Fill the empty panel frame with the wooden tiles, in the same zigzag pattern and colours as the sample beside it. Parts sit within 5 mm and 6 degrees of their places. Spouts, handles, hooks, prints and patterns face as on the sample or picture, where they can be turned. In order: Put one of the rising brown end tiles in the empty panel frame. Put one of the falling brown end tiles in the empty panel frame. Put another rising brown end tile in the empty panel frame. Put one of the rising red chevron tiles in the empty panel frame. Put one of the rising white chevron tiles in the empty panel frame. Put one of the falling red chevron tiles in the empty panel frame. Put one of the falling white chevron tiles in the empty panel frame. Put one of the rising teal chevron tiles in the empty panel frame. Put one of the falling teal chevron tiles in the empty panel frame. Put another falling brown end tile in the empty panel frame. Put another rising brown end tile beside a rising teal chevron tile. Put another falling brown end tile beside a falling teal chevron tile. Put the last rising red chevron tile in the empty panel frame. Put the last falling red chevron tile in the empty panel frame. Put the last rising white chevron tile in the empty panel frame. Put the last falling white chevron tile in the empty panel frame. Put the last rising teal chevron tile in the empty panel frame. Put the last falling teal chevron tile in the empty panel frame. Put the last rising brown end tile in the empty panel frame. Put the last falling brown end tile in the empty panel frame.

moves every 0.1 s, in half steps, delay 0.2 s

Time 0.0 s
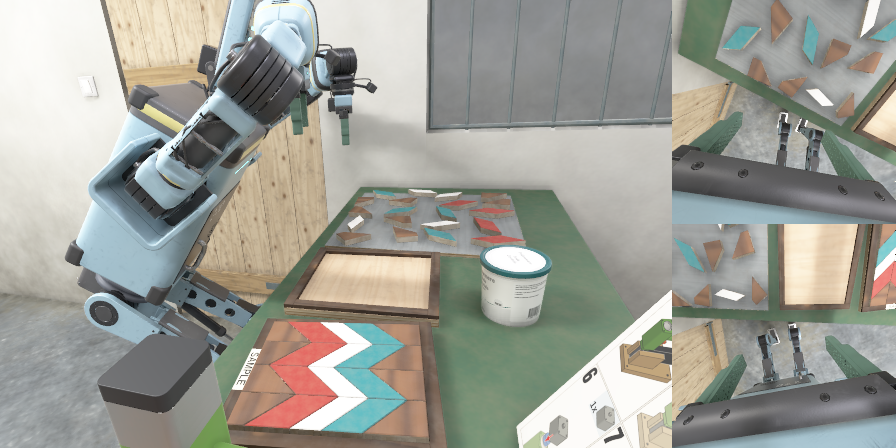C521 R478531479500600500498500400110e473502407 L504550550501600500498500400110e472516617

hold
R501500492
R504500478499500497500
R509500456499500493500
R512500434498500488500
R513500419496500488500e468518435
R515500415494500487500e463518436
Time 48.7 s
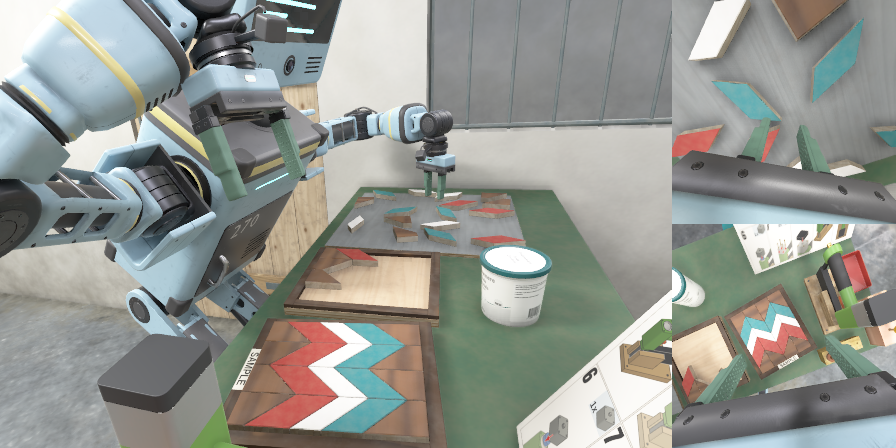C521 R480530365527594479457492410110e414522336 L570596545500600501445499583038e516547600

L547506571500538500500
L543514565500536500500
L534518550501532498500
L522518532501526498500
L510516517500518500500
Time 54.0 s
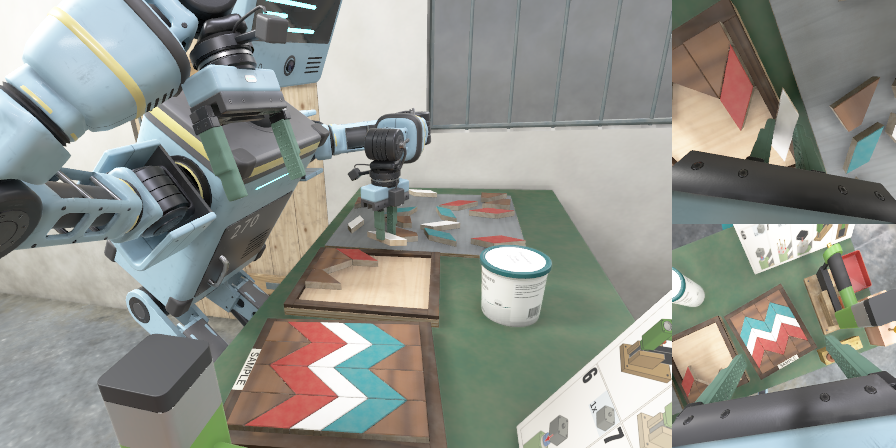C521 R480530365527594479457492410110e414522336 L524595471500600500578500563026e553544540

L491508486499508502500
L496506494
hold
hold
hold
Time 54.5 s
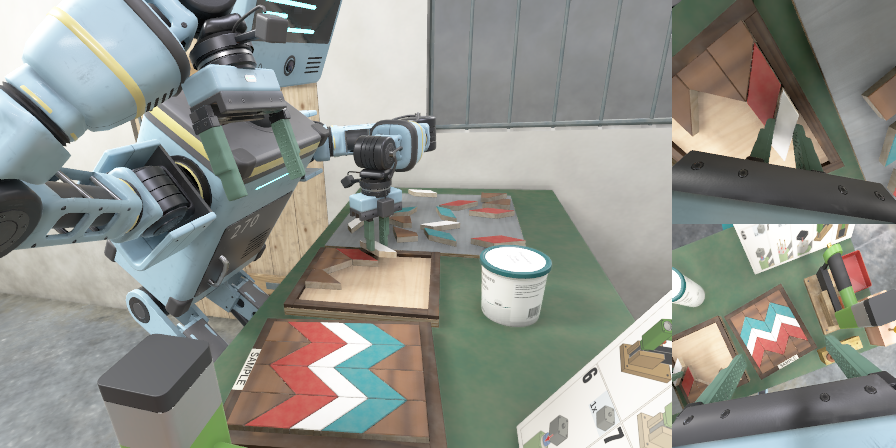C521 R480530365527594479457492410110e414522336 L517597461500600500585500552026e553546530

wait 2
L502500501
L501504503
L501508503
L500510500
L500510500
L496510499
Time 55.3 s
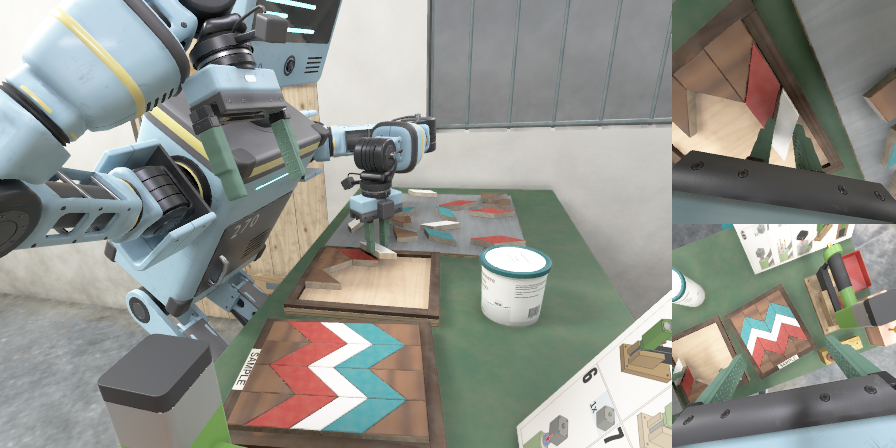C521 R480530365527594479457492410110e414522336 L518598461500600500585500552026e553547530

L496510499
L498510499
L499508502
hold
hold
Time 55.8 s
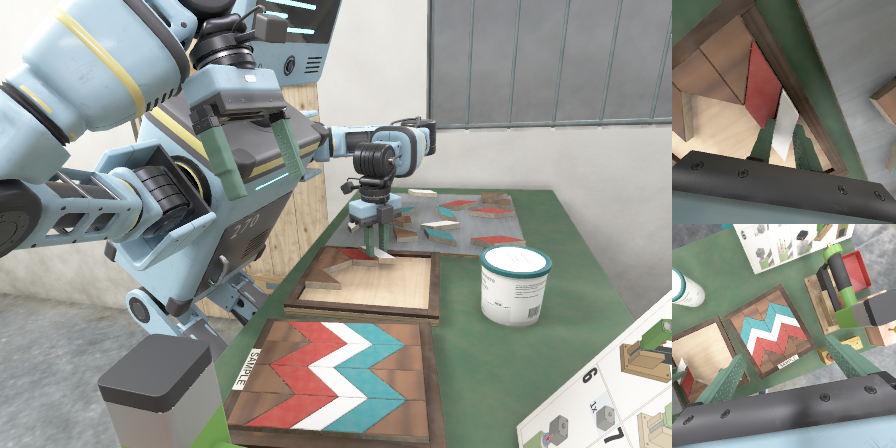C521 R480530365527594479457492410110e414522336 L517601461500600500585500552026e553548530

L500500500500500500510
L500500500500500500506
hold
L502494501
L504486500500498500520
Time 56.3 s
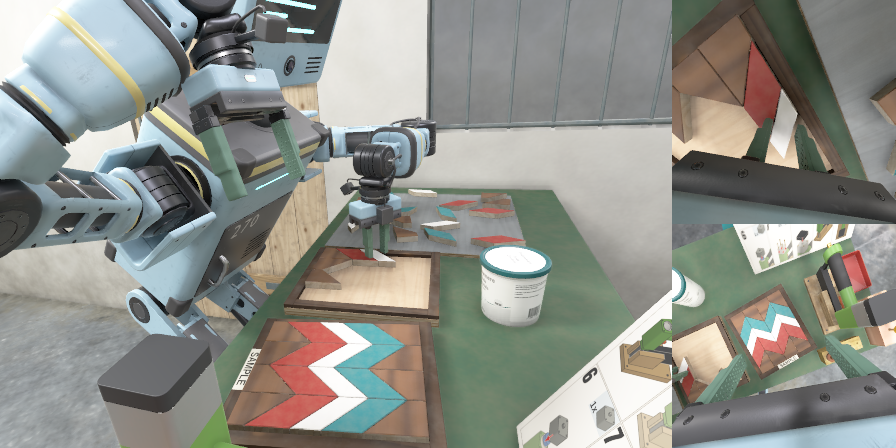C521 R480530365527594479457492410110e414522336 L517601461500600500585500552032e553549530

L514480501500488500500
L528478505500478500500
L550480509500472500500e498480532
L570488513501468498500
L584496516500466500500
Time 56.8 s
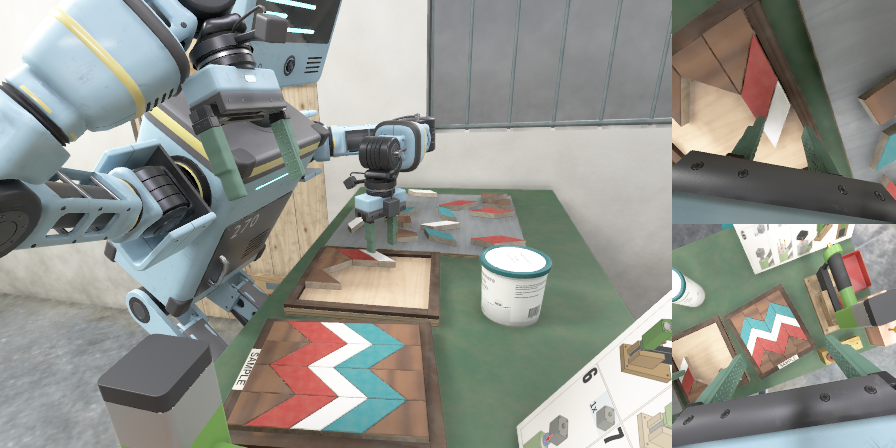C521 R480530365527594479457492410110e414522336 L521597462500600500579500561052e553547532

L589498519500466500500
L594500518500466500500
L592500518501468498500
L594502518501466498500
L594502518500466500500e497498518
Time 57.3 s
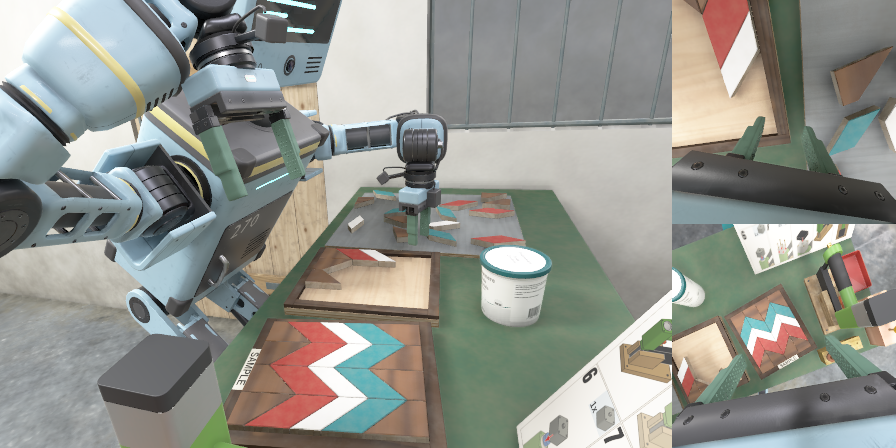C521 R480530365527594479457492410110e414522336 L542596466500600500559501581052e552546543

L591502519500466500500e497494512
L591500519501466498500
L592500518501466498500
L592502518500468500500
L588506516500468500500
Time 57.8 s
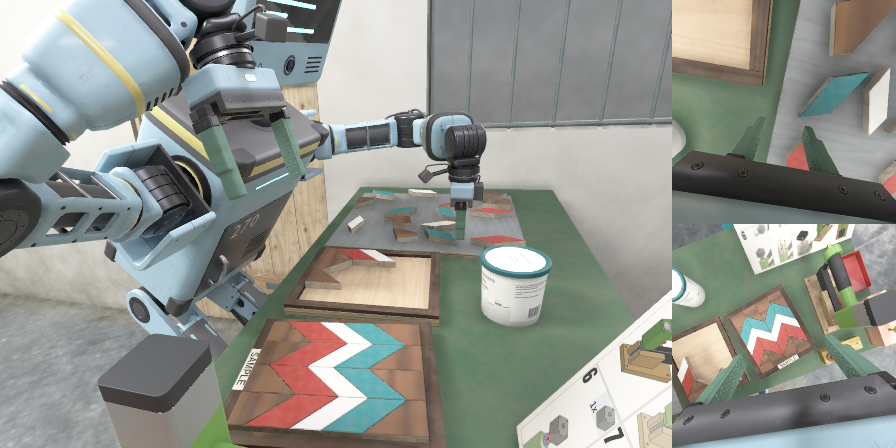C521 R480530365527594479457492410110e414521336 L570596472500600500527500596052e552545547

L580512515501466498500
L560518511501470498500
L540520507501476498500
L522516504501484498500
L508510501
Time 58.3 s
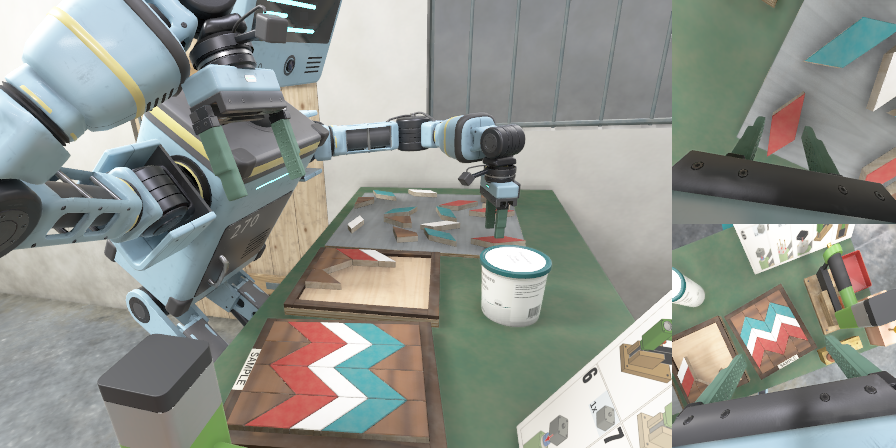C521 R480530365527594479457492410110e414522336 L589598475499600500500500600052e552547543

L503506499
hold
hold
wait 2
L497508501e499496504
L497516501
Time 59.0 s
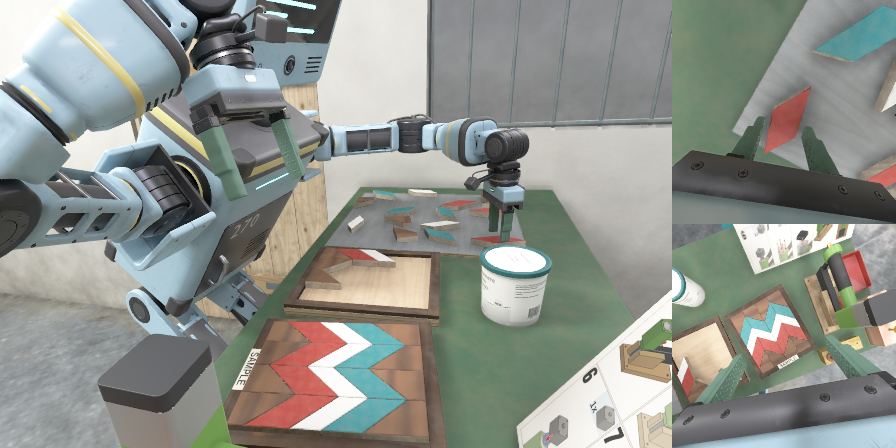C521 R480530365527594479457492410110e414522336 L592601475500600500493500600052e552549542

L497516501
L500514500
L500508500
L500504500
hold
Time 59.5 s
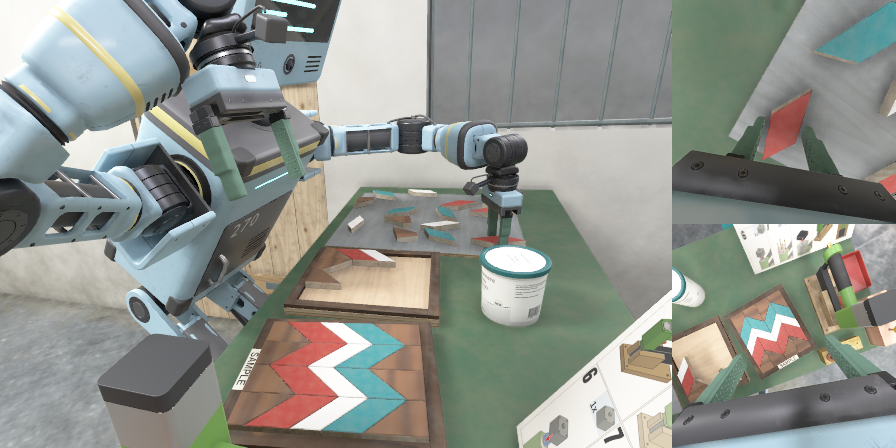C521 R480530365527594479457492410110e414521336 L592603476500600500493500600052e552549542

L500500500500500500486
hold
hold
hold
L500498500
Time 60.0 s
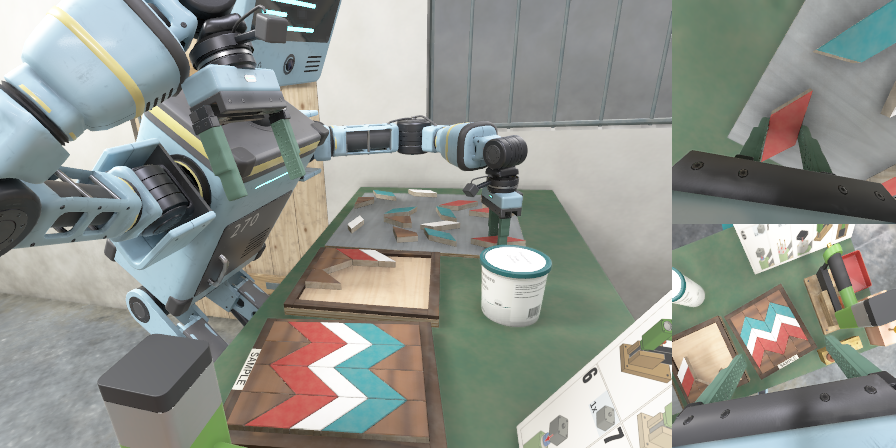C521 R480530365527594479457492410110e414521336 L592604476500600500493500600040e552549542

L500490500500500500497
L500478500500500500497
L496468499500500500497
L490466498500496500500
L473470493500492500500
L454476486500490500500
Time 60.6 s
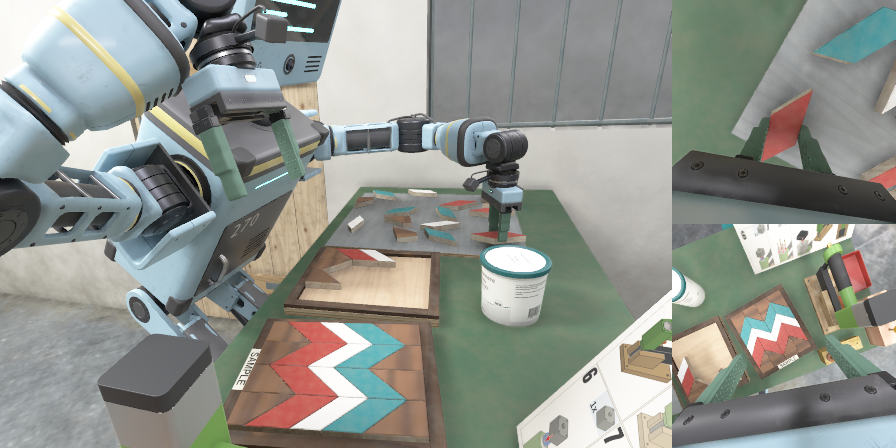C521 R480530365527594479457492410110e414521336 L591600475500600500493500600040e552548542

L431484479500488500500
L415492475499486502500e499492508
L407498474499486502500e500492500
L405500473502488501500e501498498
L406500471502488501500e503498488
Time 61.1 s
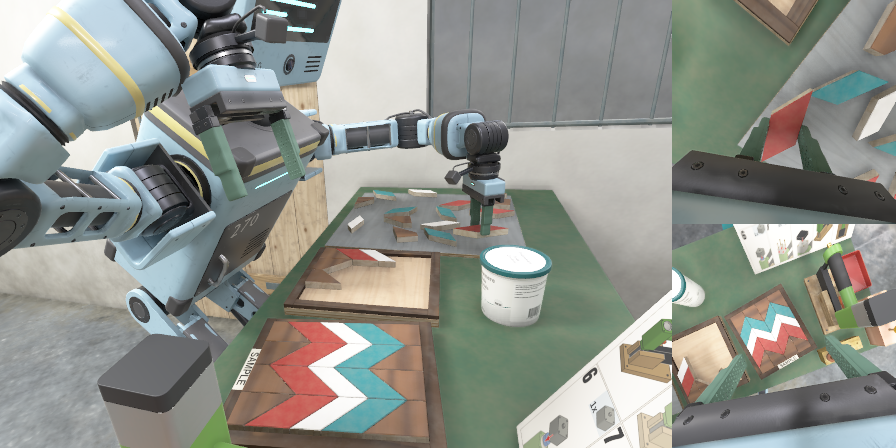C521 R480530365527594479457492410110e414521336 L577595471500600500483500599040e552545545

L406500471499488502500e503498482
L406498471499486502500e503494477
L405500473499486502500
L405500473500488500500
L405500473500488500500
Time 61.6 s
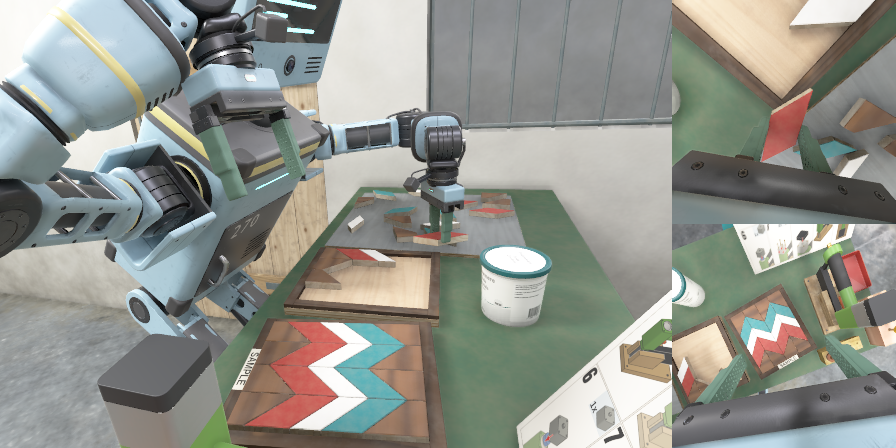C521 R480530365527594479457492410110e414521336 L551595464500600500472500596040e552544541

L406498471499488502500
L406498471499486502500
L405500473502486501500e499490437
L407500474502488501500
L415502475499488502500
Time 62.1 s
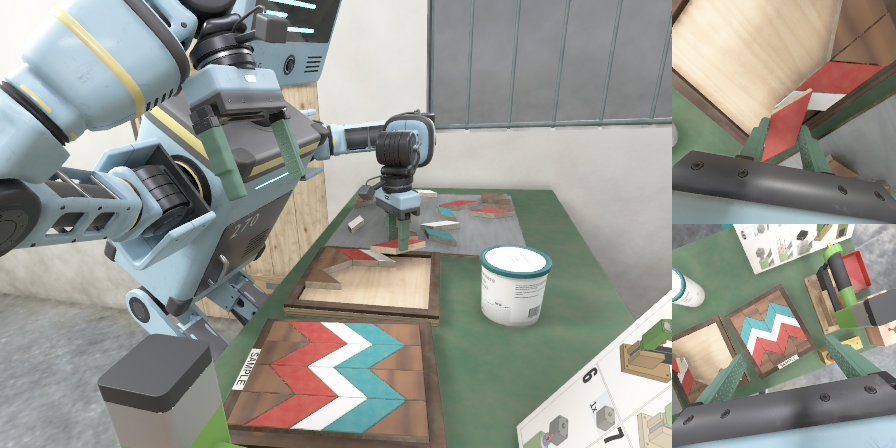C521 R480530365527594479457492410110e414521336 L528595457500600500462500592040e553544529

L423506478499486502500
L444508484500488500500
L463508490500492500500
L483506495
L494504498
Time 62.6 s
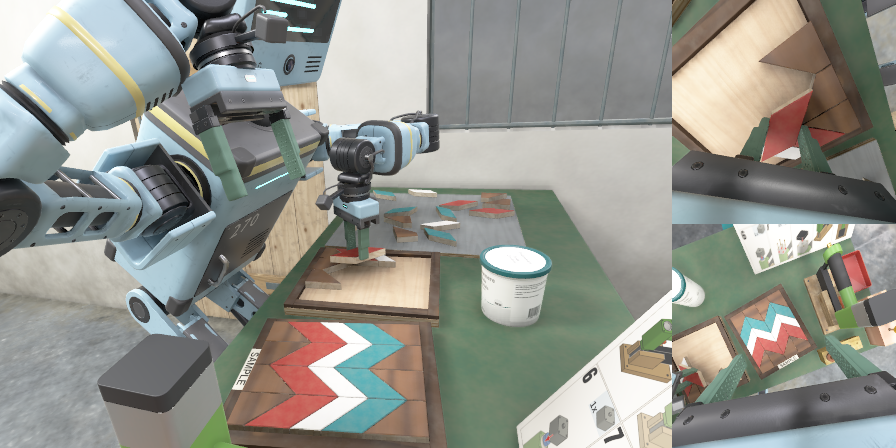C521 R480530365527594479457492410110e414521336 L506596451500600500451500587040e551543512

L500502500
hold
hold
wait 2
L500502500500498500500
L501506498
